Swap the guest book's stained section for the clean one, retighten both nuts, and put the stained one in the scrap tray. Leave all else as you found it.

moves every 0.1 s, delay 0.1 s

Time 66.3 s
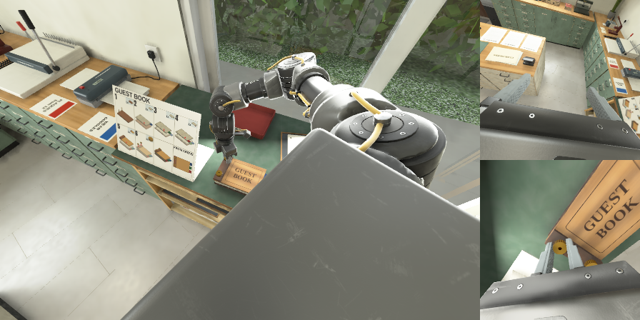C556 R486676369500600500553500415025e540580373 L338535192425556536544500590110e413510112 E454556

R500499500500440500500
R500499500500440500500
R500499500500440500500
R500499500500440500500e494489503
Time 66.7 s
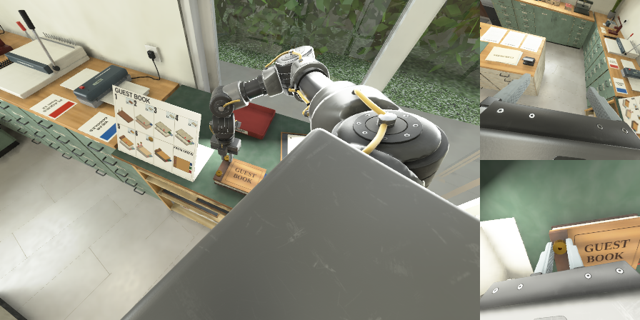C556 R486676369500600500598500479025e539577374 L338535192425556536544500590110e413510112 E454556

R500499500500439500500
R500499500500439500500
R500499500500439500500
R500499500500440500500
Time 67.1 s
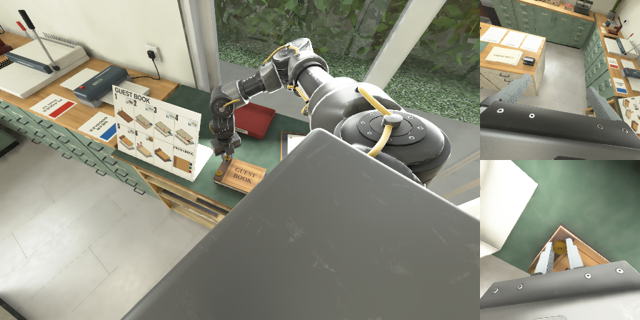C556 R486676369500600500583500555025e537573375 L338535192425556536544500590110e413510112 E454556

R500499500500444500500
R500500500500462500500
hold
hold
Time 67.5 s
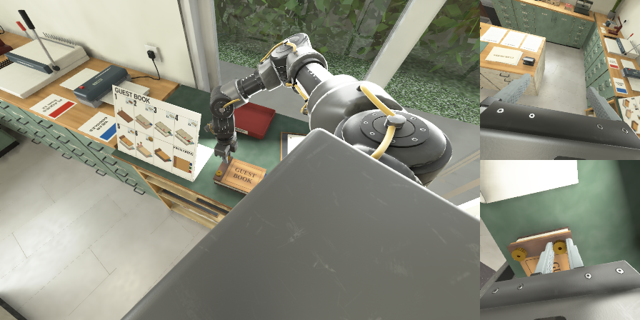C556 R486676369500600500535500594025e535571375 L338535192425556536544500590110e413510112 E454556

hold
R500500500500506500514e498498500
R500500500500514500510
R500500500500531500500
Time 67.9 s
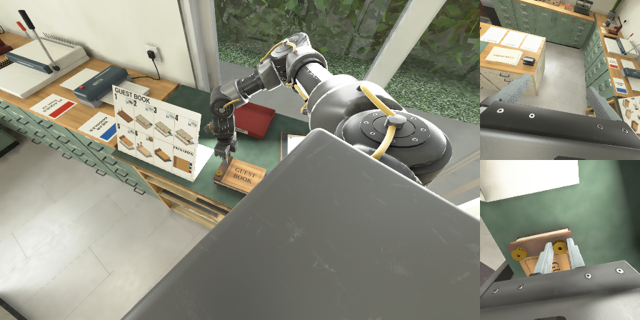C556 R486677369500600500539500592035e535571375 L338535192425556536544500590110e413510112 E454556

R500500500500546500500
R501500500500556500500
R500499500500559500500
R501500500500559500500e503506499
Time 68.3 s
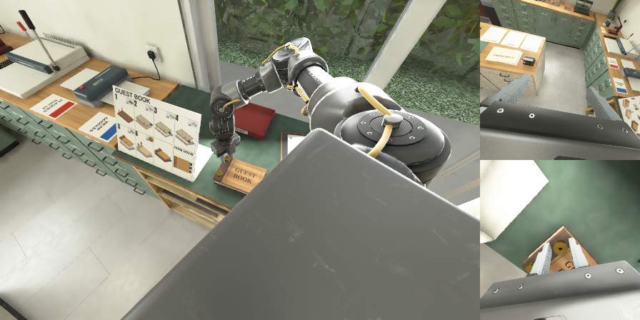C556 R486677369500600500584500554035e537573375 L338535192425556536544500590110e413510112 E454556

R500500500500558500500
R500500500500558500500
R500500499500558500500
R500500500500559500500
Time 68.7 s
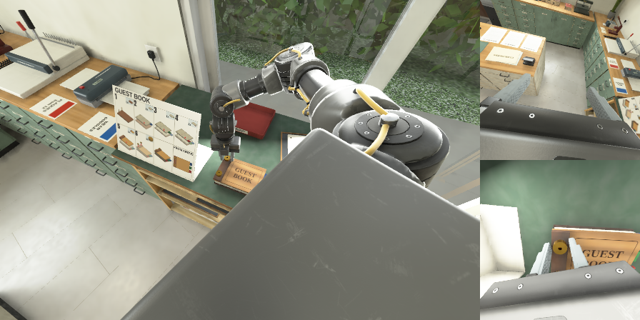C556 R486676369500600500598500480035e538576374 L338535192425556536544500590110e413510112 E454556

R500500500500558500500
R500500500499559500500
R500500500499559500500e502506498
R501500500500559499500
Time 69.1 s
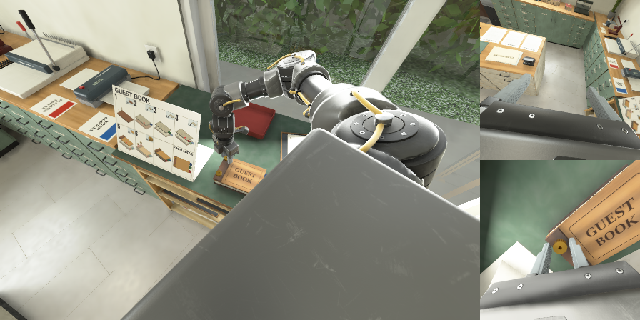C556 R486676369500600500556500417035e540579373 L338535192425556536544500590110e413510112 E454556

R500500500500558499500
R500500500500559500500
R500500500500559500500
R500500500500558500500
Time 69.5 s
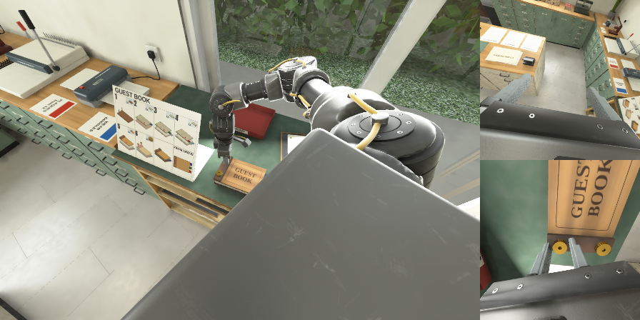C556 R486676369500600500482500402035e541582372 L338535192425556536544500590110e413510112 E454556

R500500500500558500500e501505498
R500500500500558500500
R500500500500552500465
R500500499500515500500
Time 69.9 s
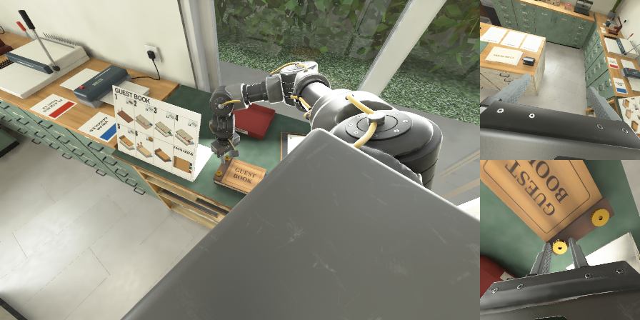C556 R486676369500600500419500442035e542585371 L338535192425556536544500590110e413510112 E454556

R500500500500474500500
R500500500500447500500
R500500500500441500500e497490504
R500500500500440500500
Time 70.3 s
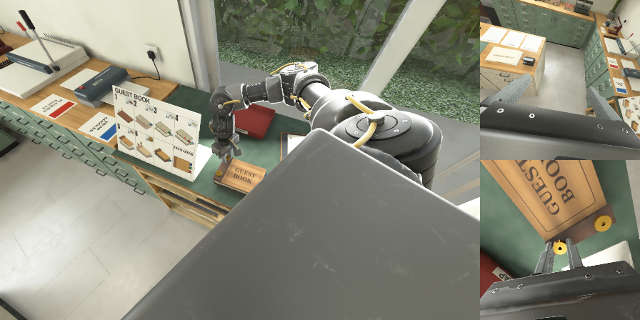C556 R486676369500600500441500419024e542585371 L338535192425556536544500590110e412510112 E454556

R500500500500440500500
R500500500500439500500
R500500500500439500500
R500500500500440500500
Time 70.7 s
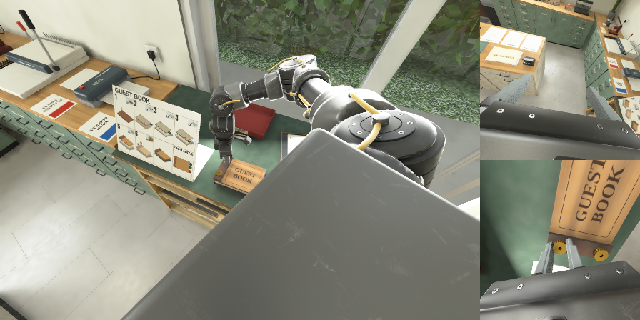C556 R486676369500600500516500401024e541582372 L338535192425556536544500590110e413510112 E454556

R500500500500440500500e496490503
R500500500500439500500
R500500500500440500500
R500500500500440500500
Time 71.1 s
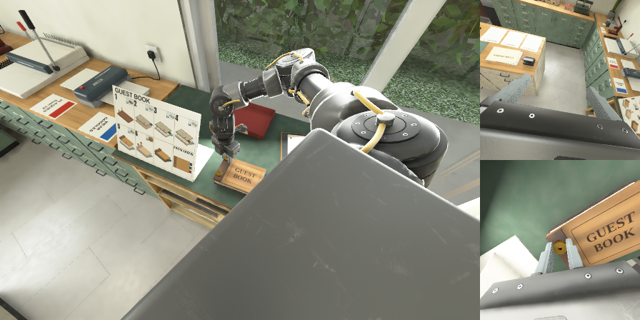C556 R486676369500600500582500443024e539578373 L338535192425556536544500590110e413510112 E454556

R500500500499440500500
R500500500499439500500e495489503
R500500500500439500500
R500500500500439500500
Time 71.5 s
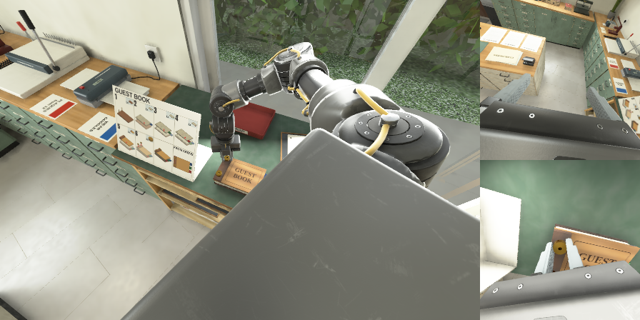C556 R486676369500600500598500518024e538575374 L338535192425556536544500590110e412510112 E454556

R500500500500440500500
R500500500500441500500
R500499500500444500500
R500498500500462500500
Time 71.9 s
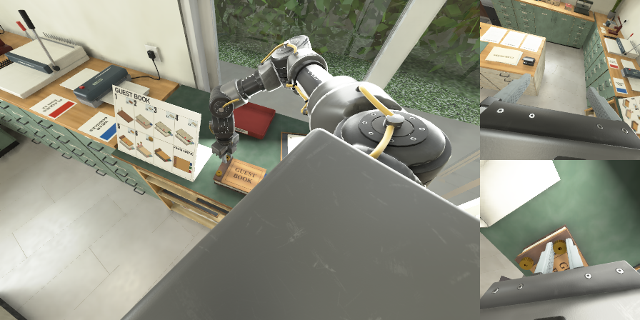C556 R486676369500600500556500583024e536572375 L338535192425556536544500590110e413510112 E454556

R500496500500482501500
R500495500
R500495500500500500500
hold
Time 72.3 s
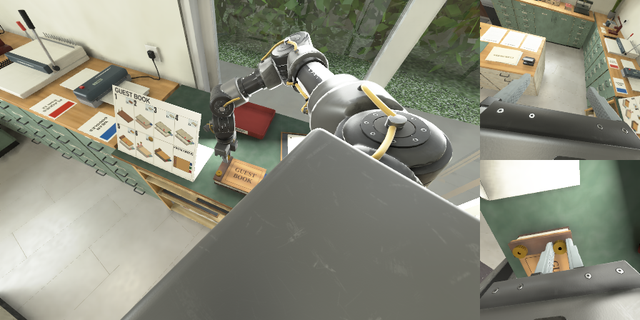C556 R486675369500600500534500594024e536570375 L338535192425556536544500590110e413510112 E454556

hold
hold
R500498500
R501495501e500494501
R503491504500502500500
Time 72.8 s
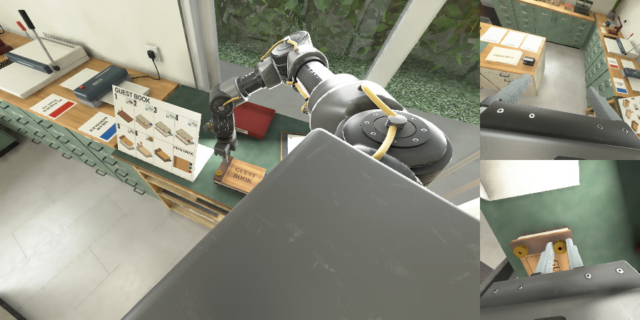C556 R486674369500600500534500594024e536570375 L338535192425556536544500590110e413510112 E454556

R507490508500504500500
R513492516500508500500
R519495524500512500500
R523503530500517500500
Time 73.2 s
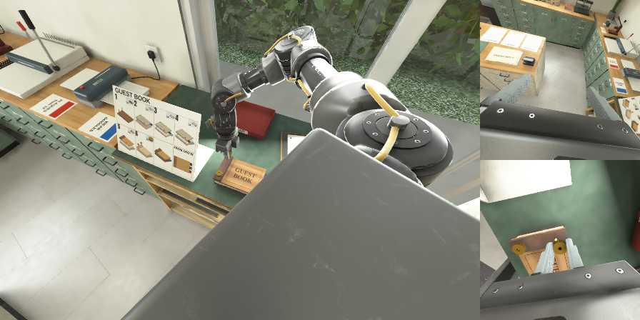C556 R488671372500600500539500592024e539567376 L338535192425556536544500590110e413510112 E454556

R523512530500520500500
R518524523500520500500
R512532515500519500500
R505535507500516500500
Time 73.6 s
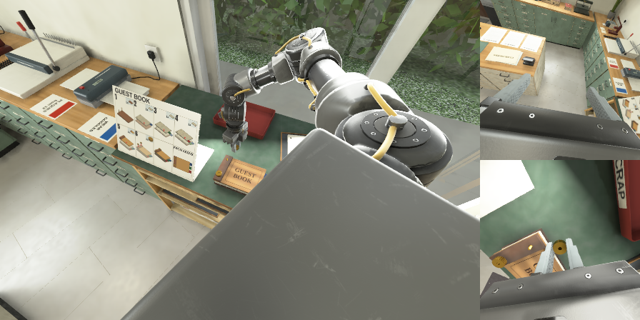C556 R496675383500600500560500580024e544569376 L338535192425556536544500590110e412510112 E454556

R502532502500513500500
R500524500501508500500
R500516500
R500508500
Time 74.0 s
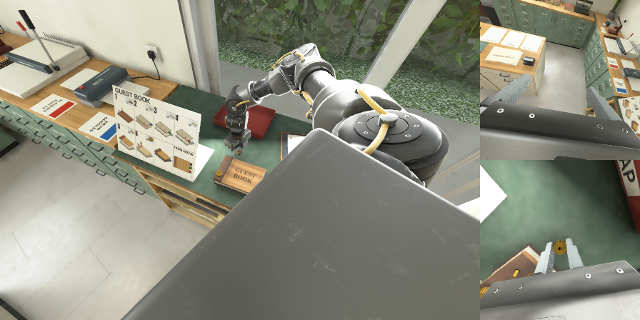C556 R498687384500600499573500568024e543577374 L338535192425556536544500590110e413510112 E454556

R500504499500500500518
hold
hold
hold
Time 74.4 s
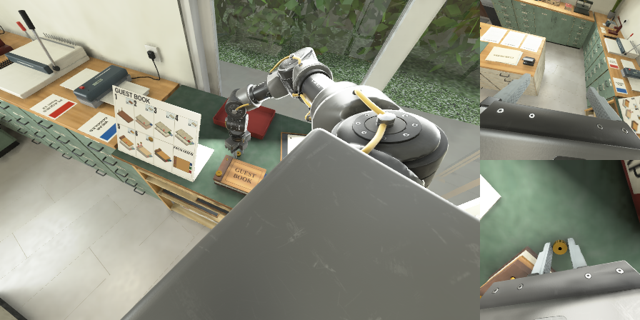C556 R498690384500600500574500567039e542579373 L338535192425556536544500590110e412510112 E454556

hold
hold
R500495500
R500490500
R500480500
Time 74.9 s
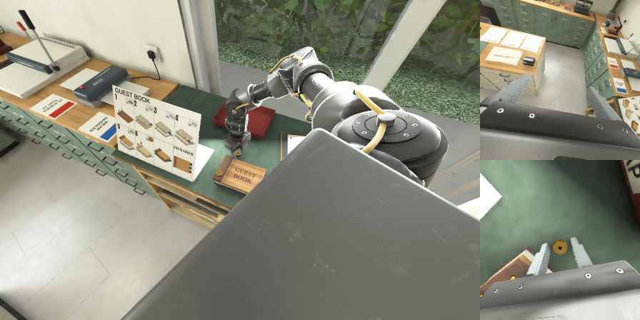C556 R498689384500600500574500567042e542578373 L338535192425556536544500590110e413510112 E454556

R500473500e508481505
R499465499500501500500e508476506
R498464495500503500500
R493468488500507500500
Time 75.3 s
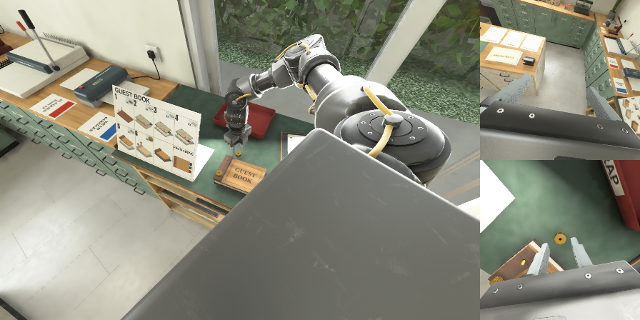C556 R498678384500600500574500567042e545572375 L338535192425556536544500590110e413510112 E454556

R489474481499511500500
R485483473499516500500
R481488468500519500500
R480494464500521499500
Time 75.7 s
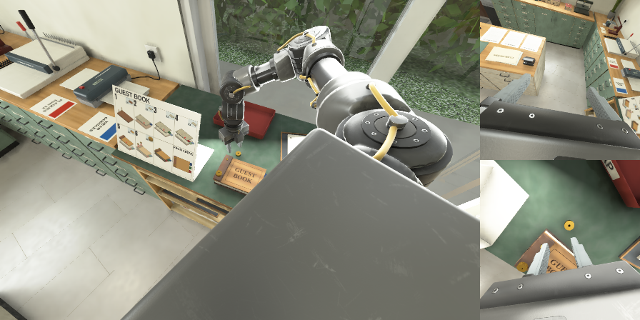C556 R493668376500600500584500554042e546567376 L338535192425556536544500590110e413510112 E454556

R479496464500521500500
R479499464499522500500
R480501464499521500500
R481503466499520500500
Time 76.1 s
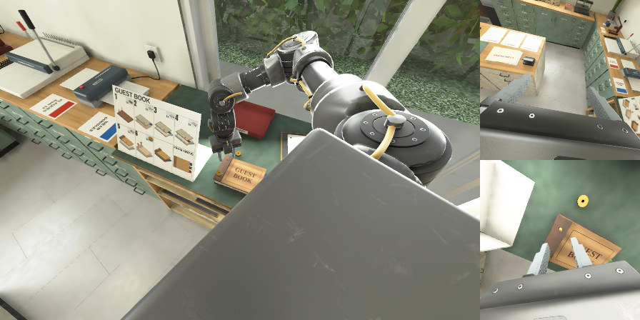C556 R485667363500600500596500528042e539570376 L338535192425556536544500590110e413510112 E454556

R483503471500517500500
R487502478500513500500
R492502484500509500500
R495501491500505500500e491499499
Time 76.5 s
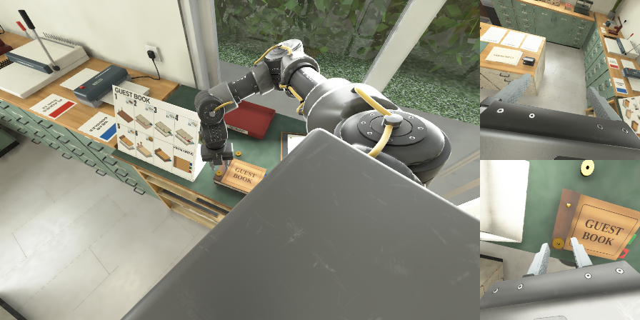C556 R480668352500600500600500508042e531574374 L338535192425556536544500590110e413510112 E454556

hold
R499500499500501500500
hold
hold
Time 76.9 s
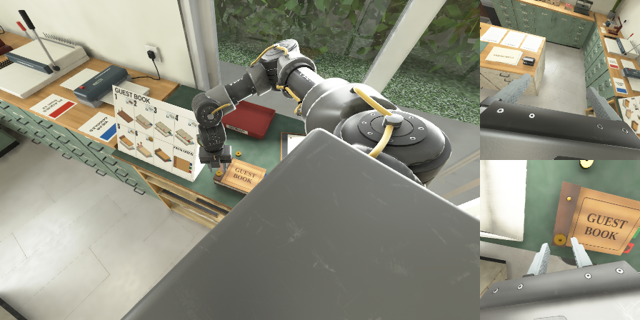C556 R478669350500600500600500504042e528573374 L338535192425556536544500590110e413510112 E454556

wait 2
R501503500
R501507500
R500513500
R500516500
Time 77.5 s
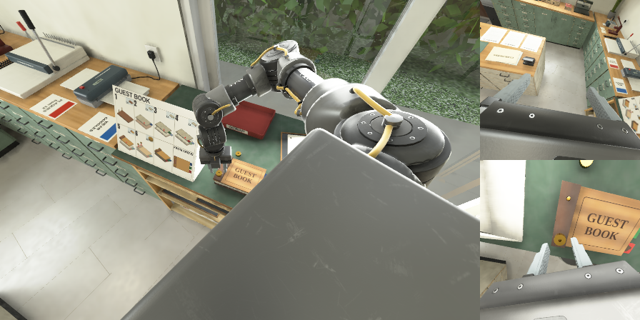C556 R479670350500600500600500504042e528574374 L338535192425556536544500590110e413510112 E454556

R500516500
R500514500500500500493
R500509501
R500505500500503500500
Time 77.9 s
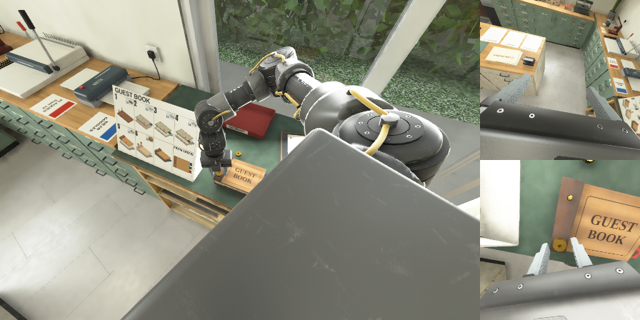C556 R479676350500600500600500504042e528578372 L338535192425556536544500590110e413510112 E454556

R500502500500520500500
R500500500500539500500
R500500500500552500500
R501500500500555500500
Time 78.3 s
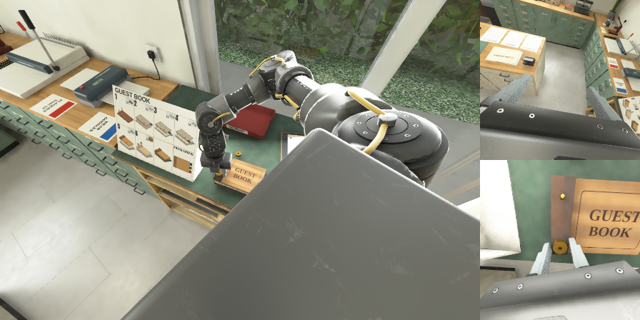C556 R478677350500600500598500480035e528580372 L338535192425556536544500590110e413510112 E454556

R501500500500556500500e503506498
R500500500500555500500
R500500500500555499500
R500500500500555499500
